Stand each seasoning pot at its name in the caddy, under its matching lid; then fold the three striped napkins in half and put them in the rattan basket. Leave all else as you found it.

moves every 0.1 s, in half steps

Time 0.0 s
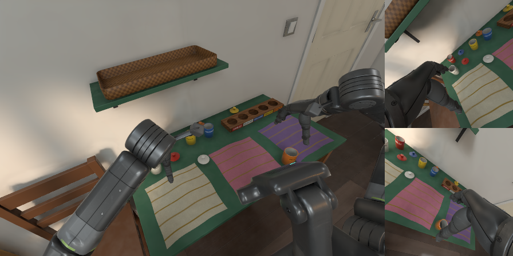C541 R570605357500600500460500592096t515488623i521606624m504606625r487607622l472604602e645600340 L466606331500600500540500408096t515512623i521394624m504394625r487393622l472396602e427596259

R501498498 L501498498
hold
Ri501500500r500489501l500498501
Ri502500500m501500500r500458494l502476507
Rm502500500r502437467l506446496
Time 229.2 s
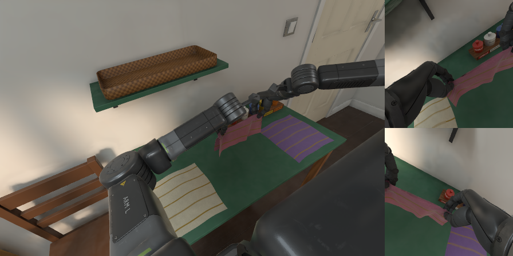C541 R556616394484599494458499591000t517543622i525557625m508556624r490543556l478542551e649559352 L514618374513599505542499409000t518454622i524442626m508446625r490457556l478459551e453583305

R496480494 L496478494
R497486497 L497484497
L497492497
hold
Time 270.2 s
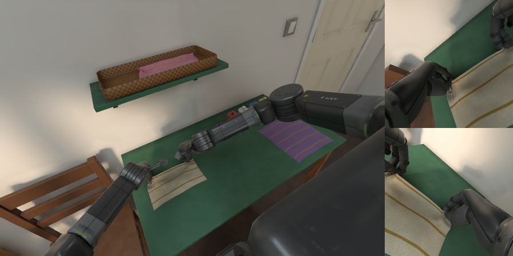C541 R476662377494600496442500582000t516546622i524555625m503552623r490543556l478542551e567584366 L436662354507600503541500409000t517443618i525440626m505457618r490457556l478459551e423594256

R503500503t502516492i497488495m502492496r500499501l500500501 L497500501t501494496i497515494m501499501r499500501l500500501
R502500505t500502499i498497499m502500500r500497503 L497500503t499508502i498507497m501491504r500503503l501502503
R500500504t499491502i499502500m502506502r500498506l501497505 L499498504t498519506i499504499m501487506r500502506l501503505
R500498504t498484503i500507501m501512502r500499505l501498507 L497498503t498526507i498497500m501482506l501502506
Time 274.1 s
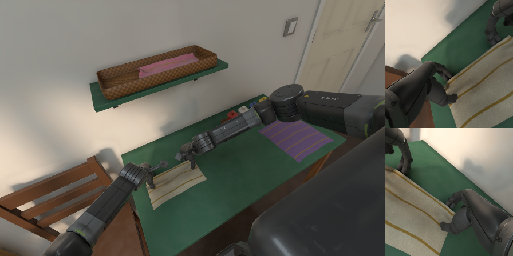C541 R478664375495600493445503583047t515516624i524578625m507578625r490540566l479539559e567584366 L437663354508600501537498407047t515484624i523422626m506422625r490460566l479461559e423593256

R503506499 L501506498
L501506498
Rt500502500i500499500 L501506498t500498500i500501500m500501500
R502506501t500507499i500496499m500498500r500500499l500500499 L500506500t500493499i500504499m500503500r500500499l500500499
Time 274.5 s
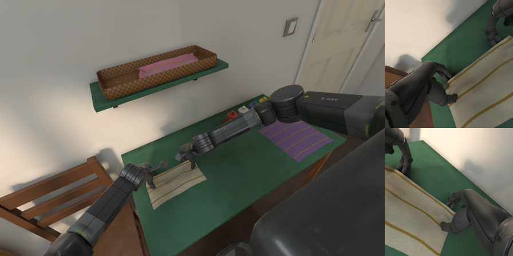C541 R478664375495600494445502583046t515516624i524578625m507577624r490540566l479539559e567584365 L437664354508600501537498407046t515484624i523422626m506423625r490460566l479461559e423593257

Rt501515498i499492499m500494499r500500497l501500497 L500506500t501487498i500507499m500505499r500500497l501500497
R502504501t502523495i499489498m499489498 L500504500t501480496i499510498m500509498
R502504501t502523494i499488498m499487498r500500497l501501497 L500504500t501483497i499509499m499510499r500500497l501499497
R502504501t501514496i500491498m499489498r500500497 L500504500t501487497i499508499m499510499r500500497
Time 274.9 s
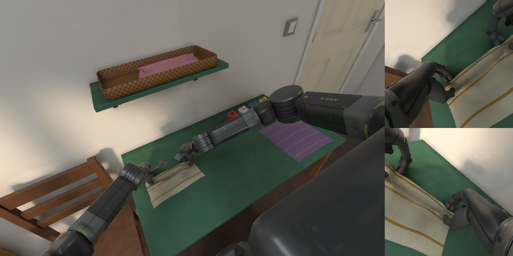C541 R477664376495600494445502583012t517539620i523566623m506567622r490540563l479540556e567585365 L436664355508600501537498407018t516465621i523433624m506431623r490460563l479461556e424594257

R502502501t500504500i500495500m500494500r500500497l500500498 Li500506499m500507499r500500497l500500498
R501502503t499496503i500499501m500498501r500500497l500500498 L500504500t500499500i500504500m500504500r500500497l500500498
R501502503t499493503m500500502l500500498 Lt499504502i500502500m500501501l500500498
R501504503t499493503r500501497l500501498 L501504503t499506503i500500501r500499497l500499498
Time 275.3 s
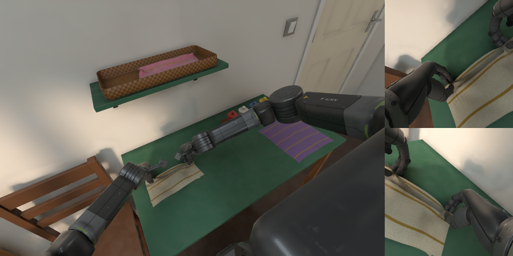C541 R477665376495600494445503583006t516540621i523560623m506561622r490540559l479540553e566585365 L436664355508600501537498407008t517460621i523438624m506438623r490460559l479460554e424594258

R501504503i501502501r500500499l500500499 Lt499505502i501500501m500500501l500499498
R500504504t499493502i501503502m501504502r500500502l500500502 L499504502t499504501m500499502
R500506504t499490503i501504502m501504503r500499508l500499507 L499506502t499500500i501500500m500500501r499498500l500499500
R500506504t498489503i501505502m501505503 L499506504t499500500r499498500
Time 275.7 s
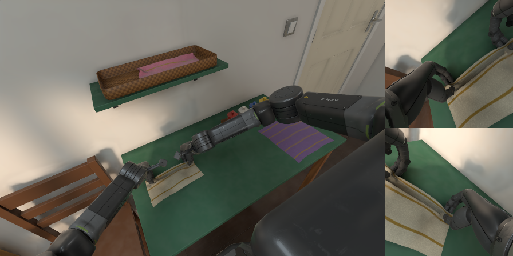C541 R476664377495600493445503583009t516536623i523560624m506561623r490540561l479540555e566585365 L436664356508600501537498407010t516465622i523439624m506440623r490459557l478459552e424594258

R500506504t499495501i501504501m500504502 Lt500495499i500502500m500501500
R500506504t500502500i500500501m500501501r500501500 L499504504t500490498i499504500m500503500
R500506504t500509498i499496499m500498500r500501498l501500498 L499504504t501483494i499508498m500506498
R502506507t501516495i499493498m500495498r500500497 L497504503t501484493i499509497m500507497r500500499l500500499
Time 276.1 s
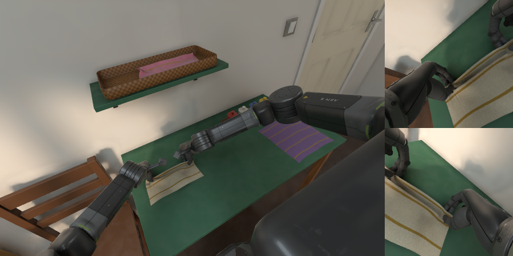C541 R476664377495600493445503583011t516534623i523561625m506561624r490540565l478539559e565585365 L436664357508600501537498407002t516459621i523442624m506442623r490457557l478459552e424594259

R502504505t501517494i499492498m500494498r500500497l501500497 L497504503t502485493i499509497m500507497
R502502505500500500500t502515494i499492498m499493498r500500497 Lt502487495m500506498r500499499
R502504505t502518492i499490497m499492497r500500497l500500498 L499504502t502486494i498508497m499508497
R502504505t502520491i498490496m499491496r500500497l500500498 L499504502m499509497
